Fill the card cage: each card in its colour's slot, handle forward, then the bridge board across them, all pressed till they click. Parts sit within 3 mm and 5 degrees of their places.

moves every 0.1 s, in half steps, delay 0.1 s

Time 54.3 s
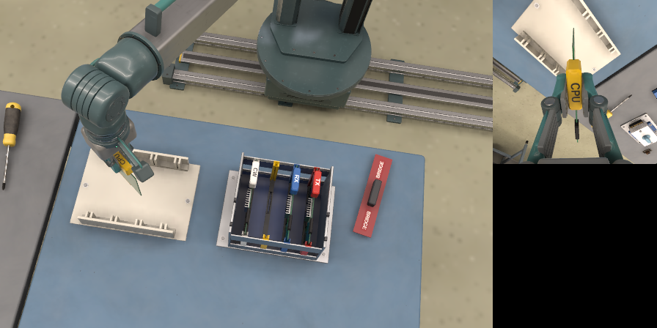C568 R454734349499600499432498427013e468683370

R600490504501392499500
R599492505501392499500
R600494504500392500500
R600496504500390500500
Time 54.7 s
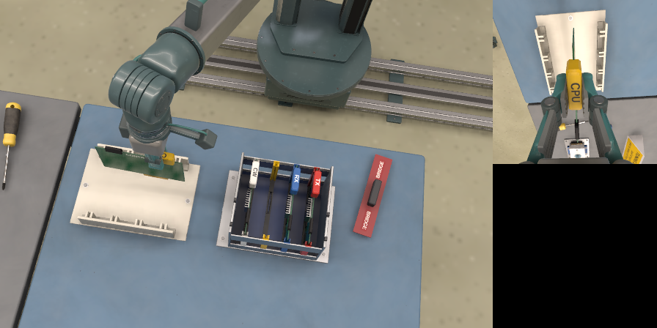C568 R471732350500600499489499401013e483682371

R600498504500390500500
R600498504501392499500
R600500504501392499500
R600500504500392500500
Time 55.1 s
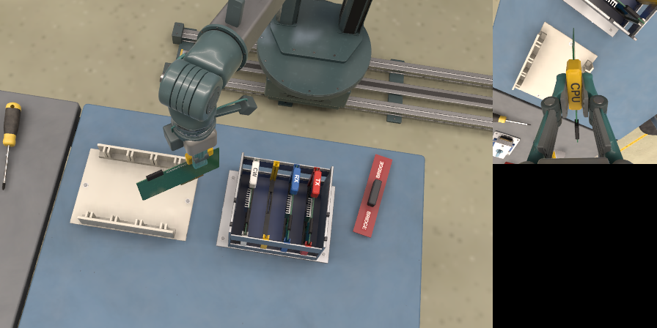C568 R488731350500600499551499414013e499681373

R604502506500392500500
R609504504500398500500
R616514506500420500500
R614526505500446500500
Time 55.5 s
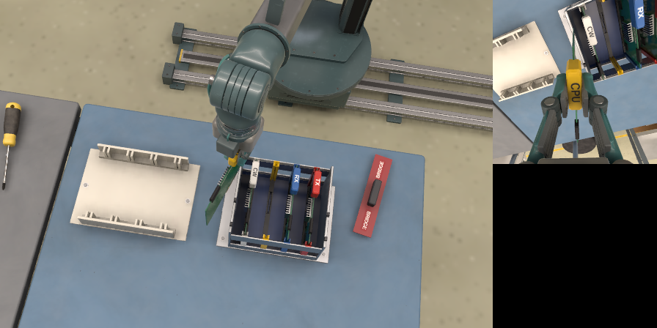C568 R506732351500600500592500461013e515682374

R590542505500470500500
R559548503
R528538502
hold
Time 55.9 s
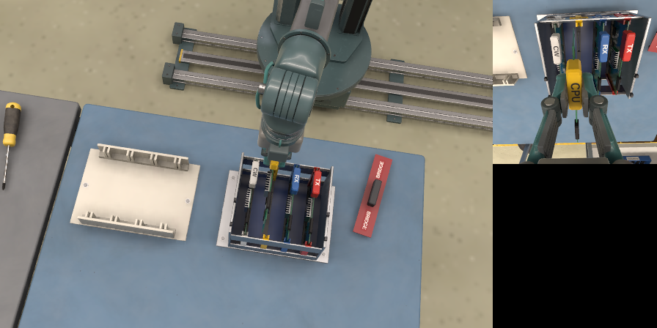C568 R522738352500600500599500485013e529687375

hold
hold
hold
R500510500
R500520503
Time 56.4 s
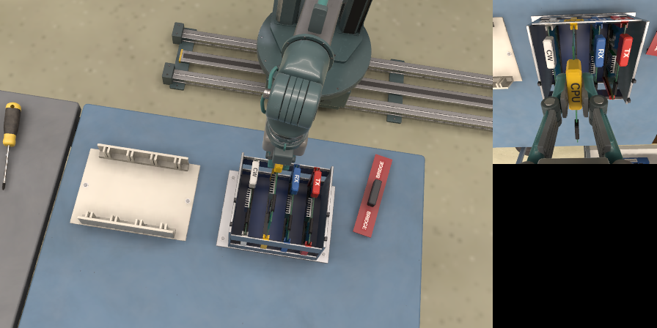C568 R524740352500600500599500485013e530690375

R500532503
R500538503
R500548500
R499556499
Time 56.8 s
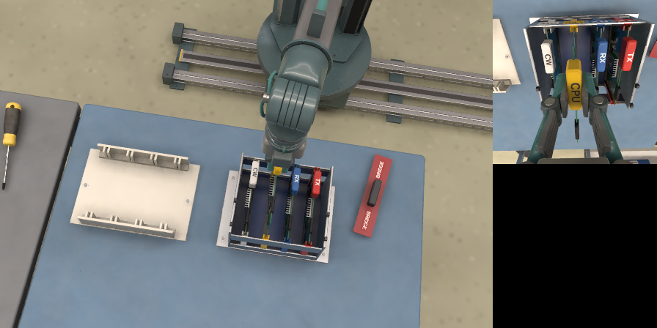C568 R524745352500600500599500485013e530694376

R500566500
R500570500
R500566497
R500560497
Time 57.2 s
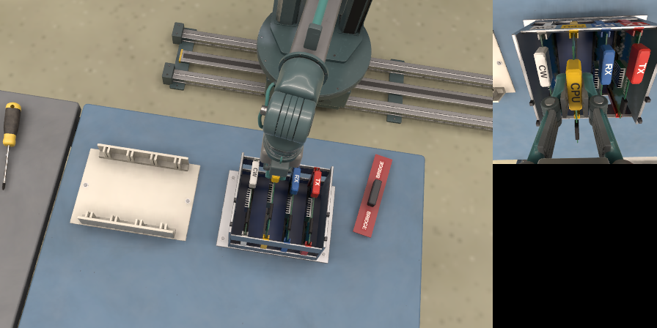C568 R524755352500600500599500485013e530703376

R500548497
R500538500
R500534500
R500532500
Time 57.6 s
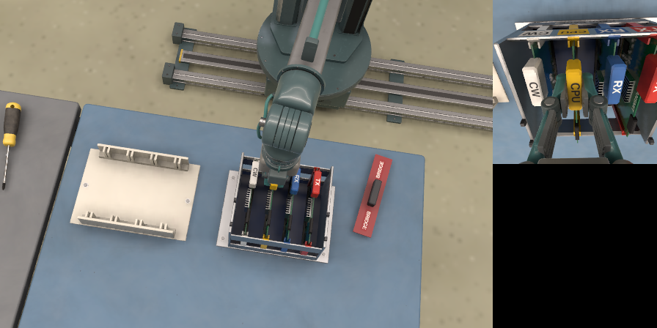C568 R524765352500600500599500485013e531711376

R500534500
R500540500
R500542500
R500538500
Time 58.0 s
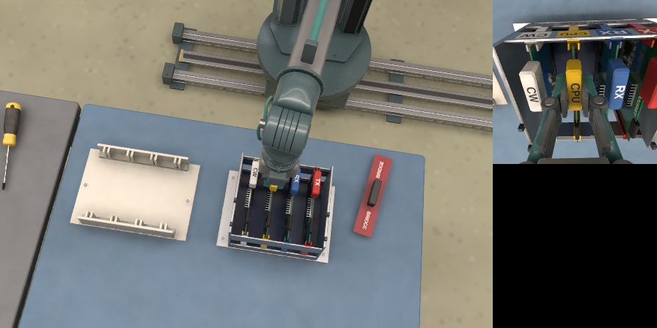C568 R524766352500600499599500485013e530713375

R500520500
R500500500
R500496500
hold
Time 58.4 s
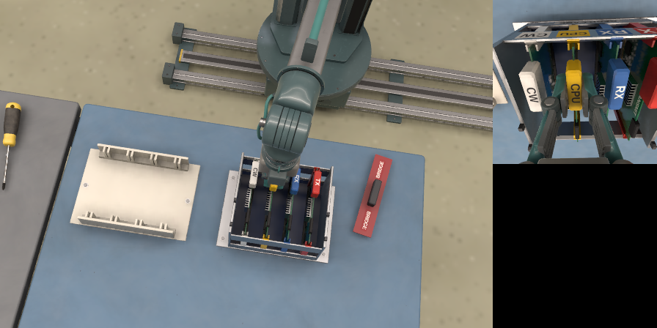C568 R524766352500600499599500485013e531712376

hold
hold
R500496500501500499510
hold
hold
